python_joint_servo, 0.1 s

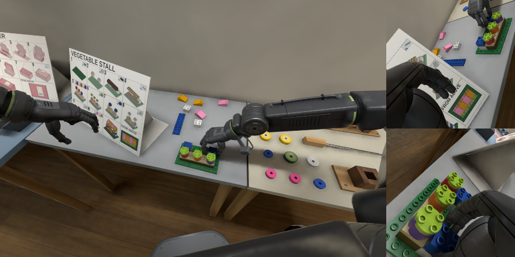R joints 101 60 -123 126 82 -30 1, 405 -131 45, -2 2 -100, 41 91 1, 30, tips 13 15 105, 20 57 106, 5 57 105, -8 34 48, -18 33 44. L joints 132 77 -124 122 114 -56 -21, 424 238 202, 0 0 -100, -50 87 0, 54, tips 12 -6 104, 20 -73 105, 6 -73 105, -8 -34 55, -18 -33 50. Torso joints 606. Base. Head -10 50. Camera 128 -13 522, 63 -11 -77, -17 -98 0
right.servo_j([1.769, 1.041, -2.148, 2.202, 1.424, -0.532, 0.015])
right.gripper.move(0.030)
right.move_thumb(0.013, 0.015, 0.105)
right.move_index(0.020, 0.057, 0.106)
right.move_middle(0.005, 0.057, 0.105)
right.move_ring(-0.008, 0.034, 0.048)
right.move_little(-0.018, 0.033, 0.044)
left.servo_j([2.304, 1.338, -2.166, 2.127, 1.988, -0.983, -0.371])
left.gripper.move(0.054)
left.move_thumb(0.012, -0.006, 0.104)
left.move_index(0.020, -0.073, 0.105)
left.move_middle(0.006, -0.073, 0.105)
left.move_ring(-0.008, -0.034, 0.055)
left.move_little(-0.018, -0.033, 0.050)
torso.move(0.606)
base.move(0.000, 0.000, 0.000)
head.move(-0.175, 0.873)

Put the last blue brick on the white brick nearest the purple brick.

right.servo_j([1.799, 1.055, -2.133, 2.218, 1.465, -0.561, 0.000])
right.gripper.move(0.033)
right.move_thumb(0.013, 0.014, 0.104)
right.move_index(0.020, 0.059, 0.105)
right.move_middle(0.005, 0.059, 0.105)
left.servo_j([2.306, 1.340, -2.165, 2.129, 1.988, -0.984, -0.370])
